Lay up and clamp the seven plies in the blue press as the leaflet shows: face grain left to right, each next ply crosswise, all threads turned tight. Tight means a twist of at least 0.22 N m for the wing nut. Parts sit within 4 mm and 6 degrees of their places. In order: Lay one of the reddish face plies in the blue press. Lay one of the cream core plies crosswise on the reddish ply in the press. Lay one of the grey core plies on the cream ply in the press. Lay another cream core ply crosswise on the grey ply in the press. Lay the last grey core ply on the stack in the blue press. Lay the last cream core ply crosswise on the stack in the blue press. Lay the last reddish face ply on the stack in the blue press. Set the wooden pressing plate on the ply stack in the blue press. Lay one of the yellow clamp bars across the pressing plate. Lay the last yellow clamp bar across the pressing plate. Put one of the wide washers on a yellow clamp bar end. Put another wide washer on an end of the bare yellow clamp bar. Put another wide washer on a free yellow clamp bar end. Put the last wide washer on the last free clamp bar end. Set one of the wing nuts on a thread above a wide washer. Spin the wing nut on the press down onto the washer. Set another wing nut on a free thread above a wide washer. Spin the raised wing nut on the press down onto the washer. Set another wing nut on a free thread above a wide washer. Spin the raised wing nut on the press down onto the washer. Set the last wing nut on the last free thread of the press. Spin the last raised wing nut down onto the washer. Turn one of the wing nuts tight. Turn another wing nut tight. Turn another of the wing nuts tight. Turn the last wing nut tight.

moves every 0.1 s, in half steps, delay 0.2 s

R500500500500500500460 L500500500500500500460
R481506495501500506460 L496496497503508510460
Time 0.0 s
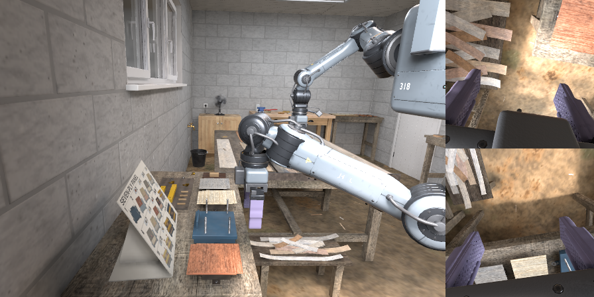C514 R589568557500600500504500400094e645451541 L521581400500600500496500600094e594554355

R450516489503502517460 L491488491509522525460
R419528474501504531500 L489482483513538543500
R389536461499504544460 L486472478514552558500
R378540445493506550460 L485468474508558569460
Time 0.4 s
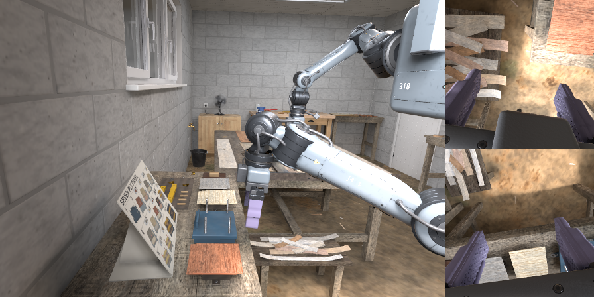C514 R581570555491600501503501400076e644453542 L519579398487599505508496600090e597556353

R376538429487510551463 L485468469503556576460
R384534416477512549500 L488472461494550576464e602514416
R396530404470514549500 L490480453484542578500e581498382
R407524398464518545500 L488490445471532576500e562486374
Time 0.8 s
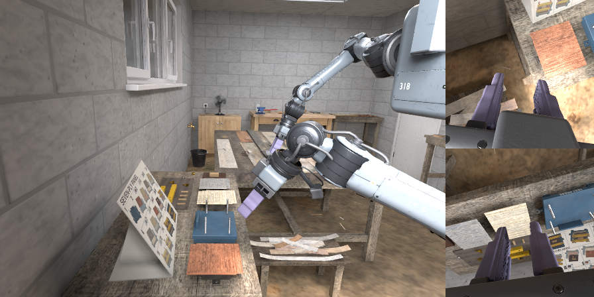C514 R555578542457590496497494400020e641462545 L516573392445580524549507587033e618562342

R418518394459520541500 L492502436458520569500e550480401
R425512395454522541500 L492512429449510565500e544480432
R427504385444526543500 L494518423438502562500
R432496378434530541500 L496522420428494560500
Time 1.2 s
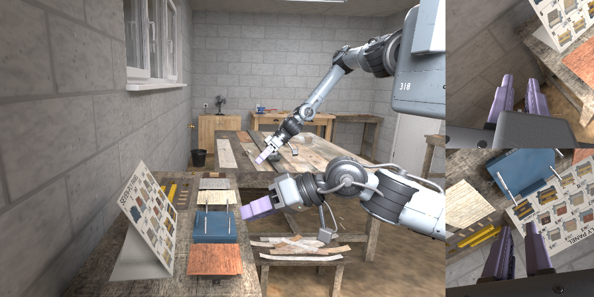C514 R536583520429568481490464407018e631474548 L514571380415548524550555567018e633560319

R438486377424534540500 L500522422423490554500
R448480382418538539500 L502520430425488546500
R459476393415542536500 L502514446440490536500
R468476410418540530500e449640425 L502510467458492523500
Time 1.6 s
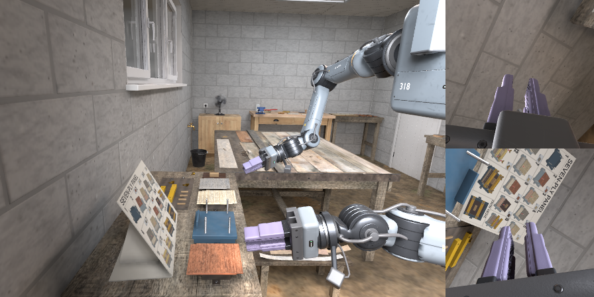C514 R521582494408531475489420440018e609494545 L514575363401515503516595525018e638558311

R480482436432534522500e486616434 L502504483479496512500
R491488464451526516500e506584449
R497494483475514509500e507544471
hold
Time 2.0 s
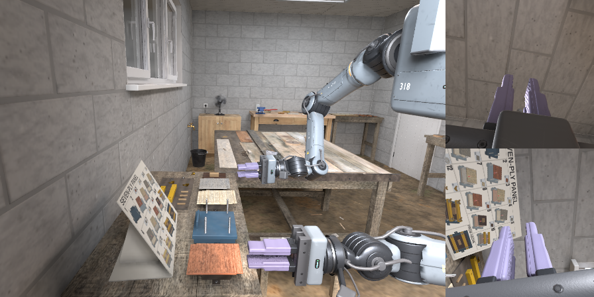C514 R515577477400503493498400494018e598521531 L515577356400500497500600499018e638558311

hold
hold
hold
hold
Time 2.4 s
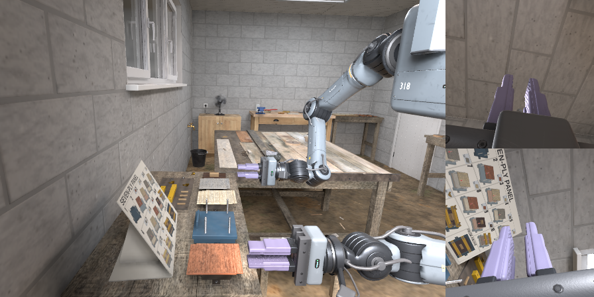C514 R515577476400500496500400500018e599527528 L515577357400500497500600500018e638557311

B499496500
B498488500
B496477500
B494466500
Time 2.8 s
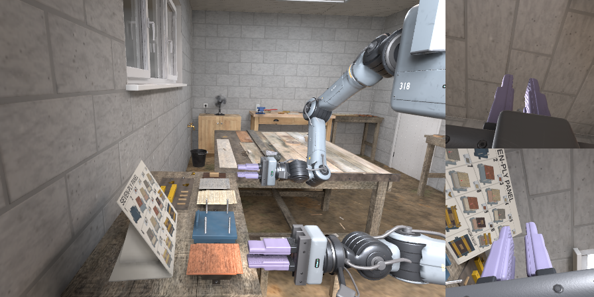C514 R515577476400500496500400500018e599527528 L515577357400500497500600500018e638557312

B492457500
B490449501
B489443501
B489438500
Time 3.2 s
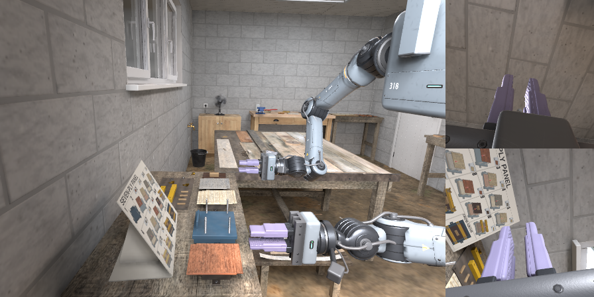C514 R517577492400500496500400500018e601527542 L517577374400500497500600500018e640557325

B488436500
B488435500
B488437501
B489440501
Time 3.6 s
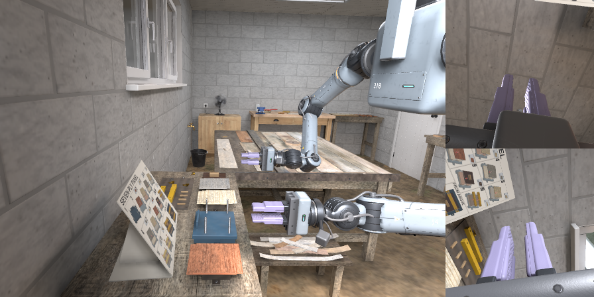C514 R521577520400500496500400500018e605527569 L521577401400500497500600500018e644557352

L499500498 B490445500
B491451500
B493460500
B494469500
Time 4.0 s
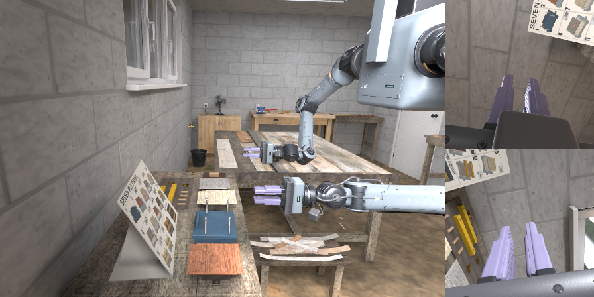C514 R525577546400500496500400500018e608527596 L525577427400500496500600500018e648557379

B496479500
B498490500
hold
hold
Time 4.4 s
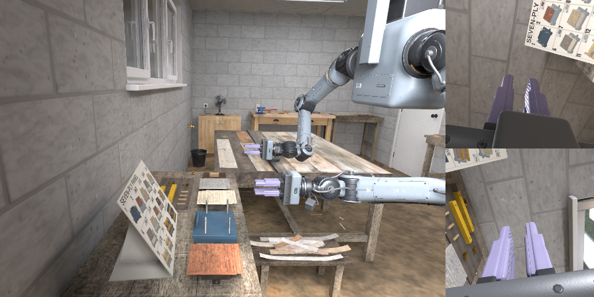C514 R527577559400500496500400500018e610527610 L527577440400500496500600500018e650557394

hold
hold
hold
hold
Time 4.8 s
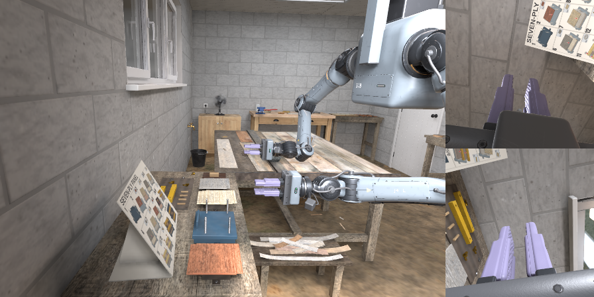C514 R527577558400500496500400500018e610527611 L527577439400500496500600500018e650557394

L500502500
R500506500e500508500 L500508500e500508500
R500518500e500518500 L500516500e500518500
R500528500e500528500 L500526500e500528500
R500536500e500536500 L500536500e500536500
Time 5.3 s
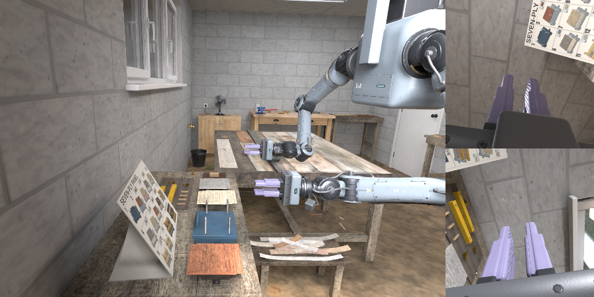C514 R527577558400500496500400500018e611528611 L527578439400500496500600500018e650558394

R500546500e501544497 L500546500e499542503
R500552500e500548496 L500550500e499542503
R500548500e500546496 L500548500e499542503
R500542500e500542500 L500542500e500540500
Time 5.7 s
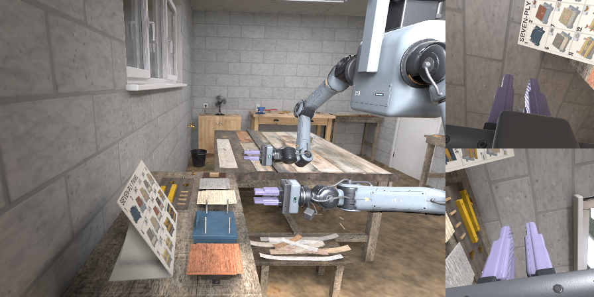C514 R527585558400500496500400500018e611535610 L527586439400500496500600500018e650566395

R500540500e500540500 L500540500e500540500
R500538500e501538502 L500538500e500540500
R500538500e500540500 L500540500e500540500
R500538500e501538502 L500540500e500540500
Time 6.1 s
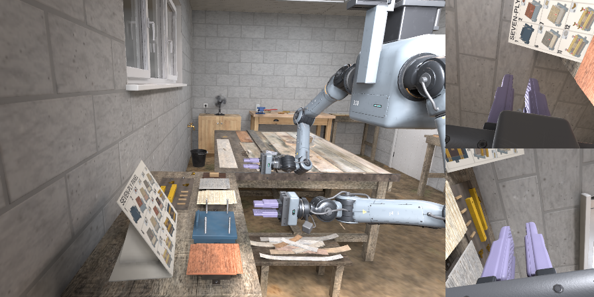C514 R527596558400500496500400500018e611545610 L527596439400500496500600500018e650575395

R500540500e500540500 L500540500e500540500
R500538500e500538500 L500538500e500540500
R500540500e500540500 L500540500e500540500
R500542500e500540500 L500540500e500540500
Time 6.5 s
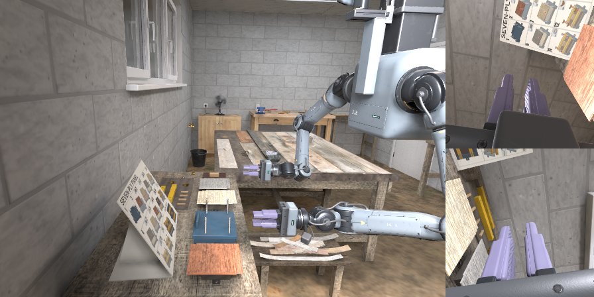C514 R527604558400500496500400500018e611554610 L527605439400500496500600500018e650583395

R500538500e500538500 L500538500e499540498
R500536500e499538503 L500536500e499540498
R500540500e501540502 L500540500e500542500
R500542500e500542500 L500544500e501542502
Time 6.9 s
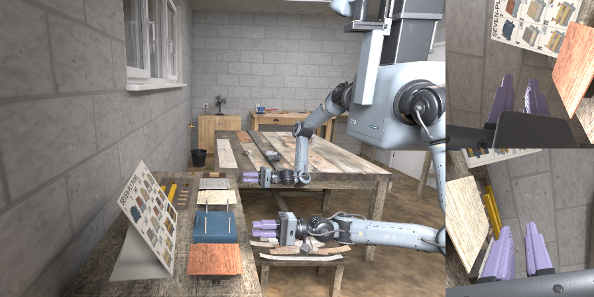C514 R527613558400500496500400500018e611563610 L527614439400500496500600500018e650592395

R500542500e500542500 L500542500e500542500
R500542500e500542500 L500542500e500542500
R500538500e501540502 L500538500e499540498
R500530500e500534504 L500530500e501538497
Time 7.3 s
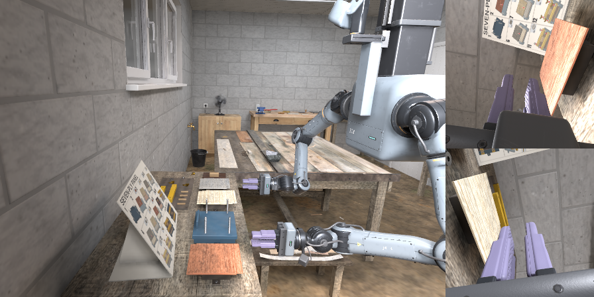C514 R527622558400500496500400500018e611572610 L527623439400500496500600500018e650601395

R500520500e498524505 L500518500e501530497
hold
L500502500
hold
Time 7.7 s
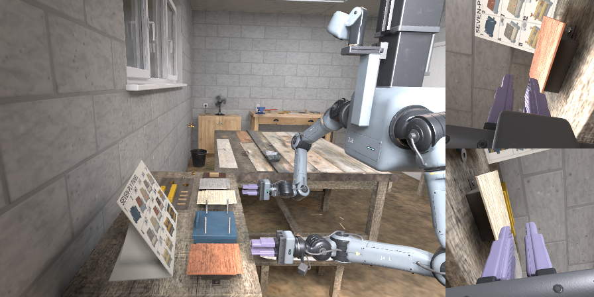C514 R527629558400500496500400500018e611579611 L527629439400500496500600500018e650610394

hold
hold
L492520498500520500500
L484538495500540500500
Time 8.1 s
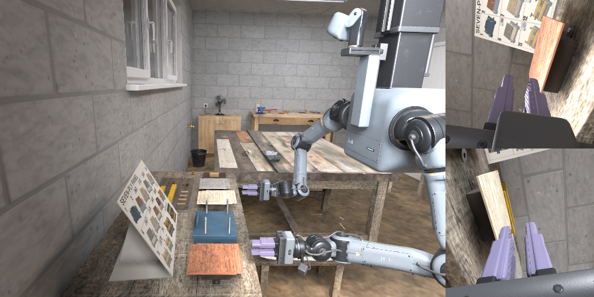C514 R527629558400500496500400500018e610579611 L527630439400500496500600500018e650610394

L474542490498546501500
L466540496500542500500
L460526506500526500500
L461510512
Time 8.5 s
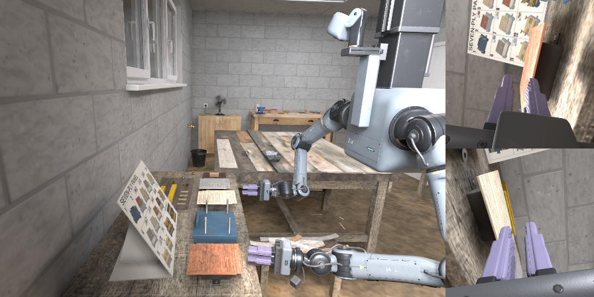C514 R527629558400500496500400500018e610579611 L523636438402500519500600499018e646605383

L478502510
hold
L501500497
hold
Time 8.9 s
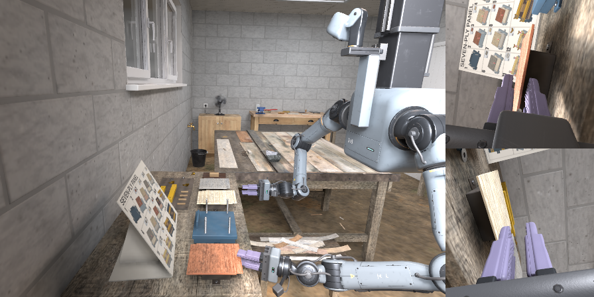C514 R527629558400500496500400500018e610579611 L516639440405499530499600500018e638604381

L498500501500500500482
hold
hold
hold
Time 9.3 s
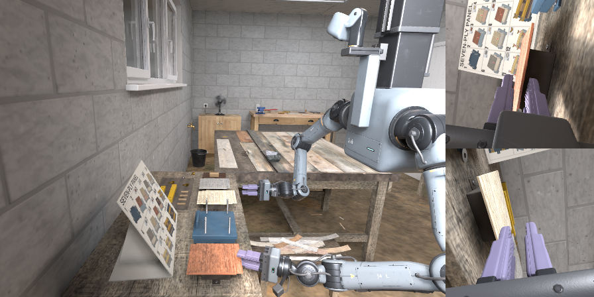C514 R527629558400500496500400500018e610579611 L516639440405500530500600500018e638604381

hold
hold
L501496502
L502472503
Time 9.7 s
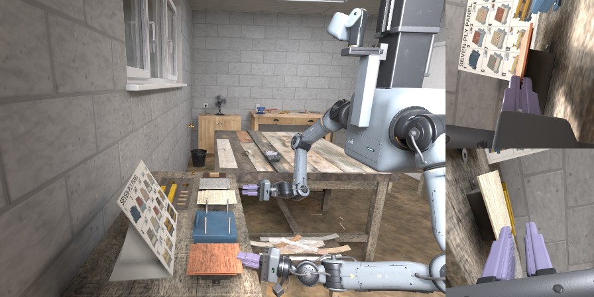C514 R527629558400500496500400500018e610579611 L516639440405500530500600500002e638604381

L501446511
R500500500 L500428541
L502422577
L503440608
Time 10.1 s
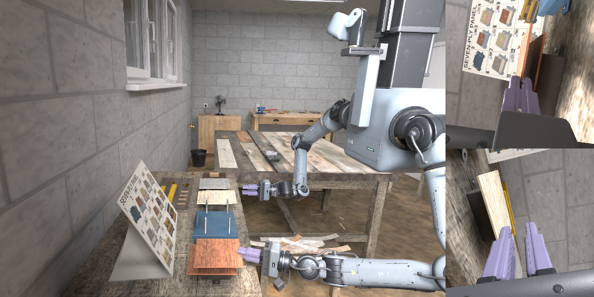C514 R527629558400500496500400500018e610579611 L516633441405500530500600499002e639603379

L505464623503500501500
L508482629
L508496629
L505506628
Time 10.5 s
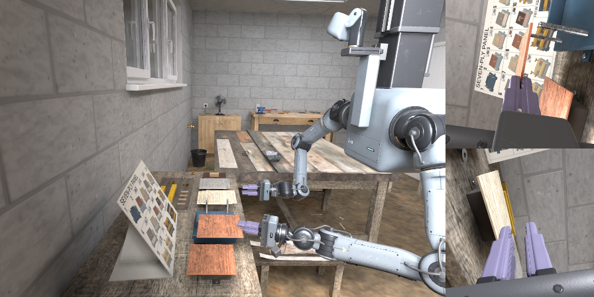C514 R527629558400500496500400500018e611579611 L517620462405500530500600500002e636608389

L505510623
L504512598
L504510569
L503506535
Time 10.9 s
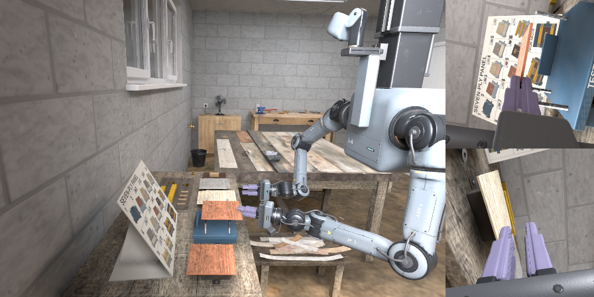C514 R527629558400500496500400500018e611579611 L518621490405499530499600501002e632614412

L501504511
hold
hold
hold
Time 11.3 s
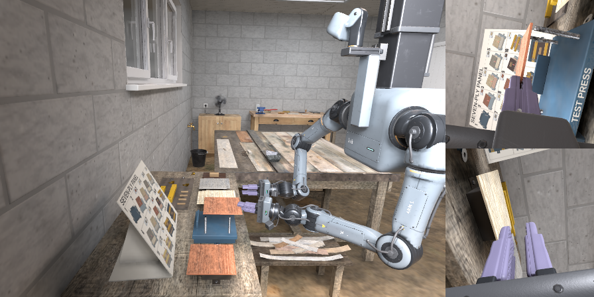C514 R527629558400500496500400500018e611579611 L519622500405500530500600500002e631615420

L500514500
L500530500
L501546502
L501556502
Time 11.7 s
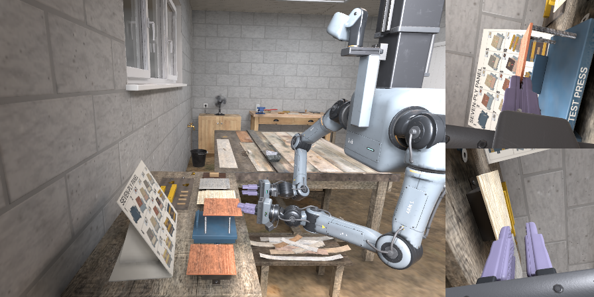C514 R527629558400500496500400500018e611579611 L519625500405500530500600500002e631615421

L500556500
L499552498
L499540498
L500528500499500498500
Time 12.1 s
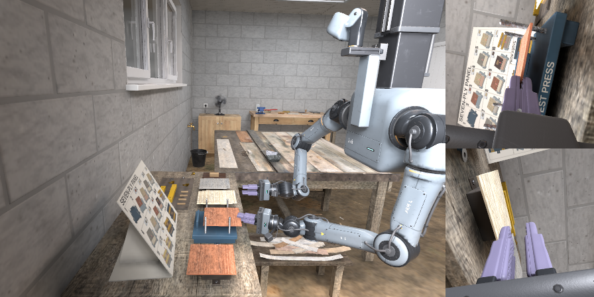C514 R527629558400500496500400500018e611579611 L519636500405499530500600500002e631615423

L500514500
hold
hold
L502500499500500500518
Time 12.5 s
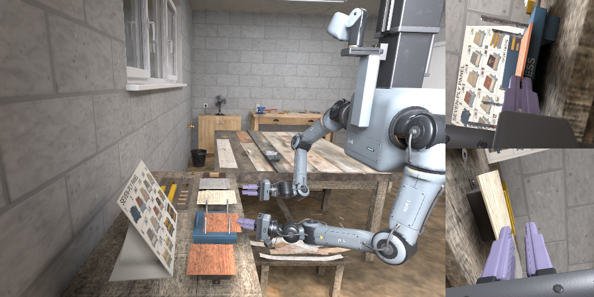C514 R527629558400500496500400500018e611579611 L519641500405500530500600500002e631615425

hold
hold
hold
hold
hold
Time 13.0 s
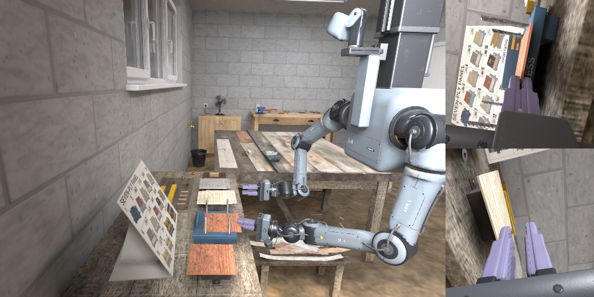C514 R527629558400500496500400500018e611579611 L519641500405500530500600500010e631615425

L503500501
L519500494
L538496486500500500522
L539472471500498500500
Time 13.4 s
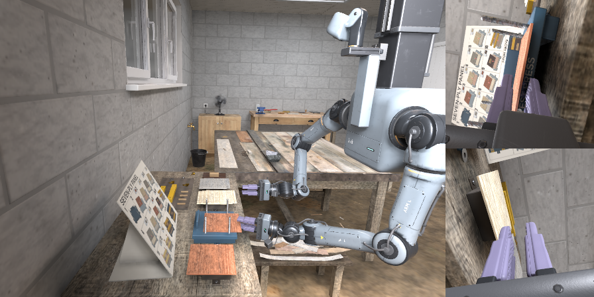C514 R527629558400500496500400500018e611579611 L519641500405500530500600500020e631615425

R500502496500502500500 L528448455500494500500
R497508479500514500500e510544469 L510444419501486502500e526496440
R495518457500528500500e536588434 L500454385501480502500
R496528443498538501500e561618395 L496472381500480500500
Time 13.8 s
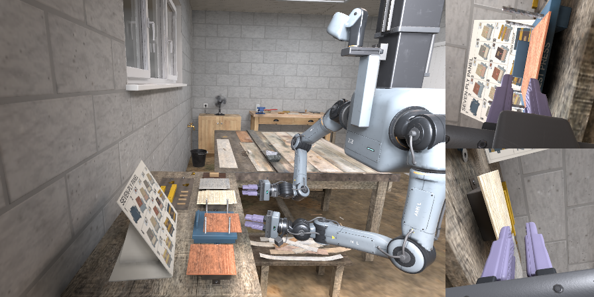C514 R527629558400500498500400500018e610580610 L527634492404500527500600500027e638615417

R495530441498544501500e569622361 L494490395500482500500
R494528448500548500500e564608332 L491496409500484500500
R486526462502542499500e539576336 L485502394500482500500
R473524472502534499500e512546361 L479506372500478500500
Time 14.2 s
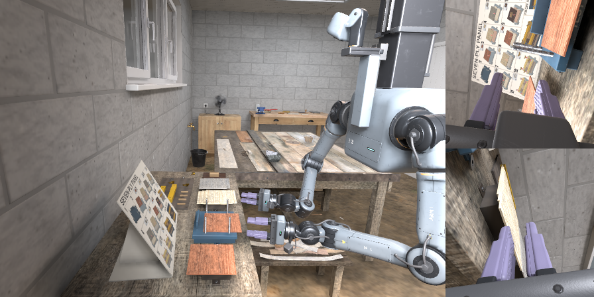C514 R525635546404499526501400501018e621602589 L526629468401500513500600500042e643613405

R466514492500522500500e498522410 L482510386501478502500
R462504510e496508461 L487508418501484502500
R476500518e500500491 L493506458500490500500
R491500509
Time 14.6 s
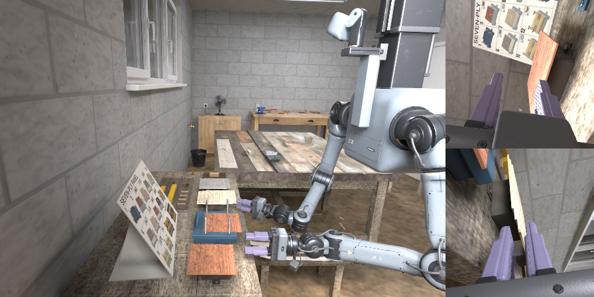C514 R519639541412499547501400500018e626614560 L522630443400500498500600500042e645611397

L501502497
hold
hold
hold
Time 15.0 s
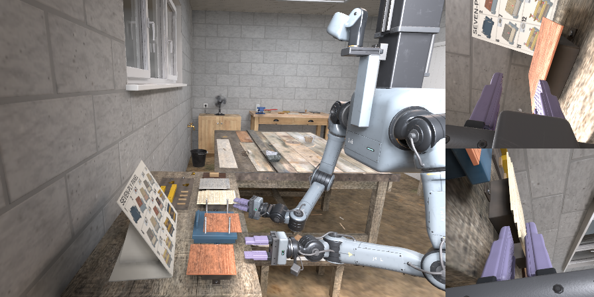C514 R517639543412499547501400500018e625614559 L521631440400500496500600500042e646611396

R501498502500500500482
R500500500
hold
hold
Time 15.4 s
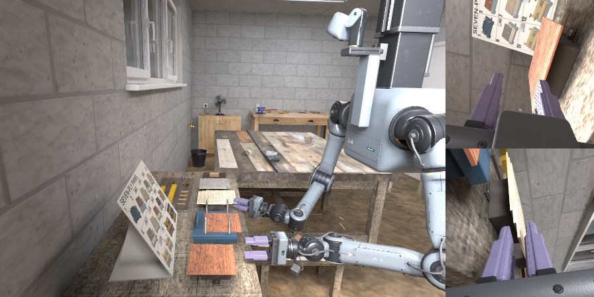C514 R517639543412499547501400500018e625614559 L521631440400500496500600500042e646611396

hold
hold
R500492500
R501472497499498498500e516500507
